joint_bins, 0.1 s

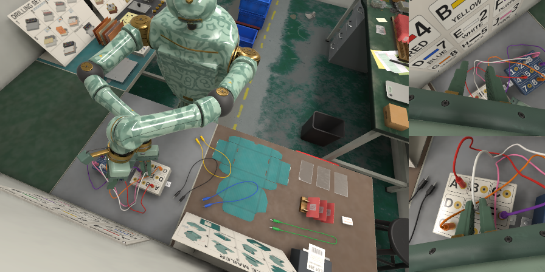R joints 101 16 -103 89 -142 64 -135, 625 12 82, 57 26 -78, 42 -91 0, 10. L joints 116 1 -90 44 -114 79 -27, 721 -15 279, 51 -25 -82, -70 -67 -23, 30. Torso joints 258. Base. Camera 761 273 875, -44 -11 -89, -36 93 6

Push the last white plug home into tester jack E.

128 128 128 128 128 128 128 1 128 128 128 129 128 128 129 69 128 128 128 128
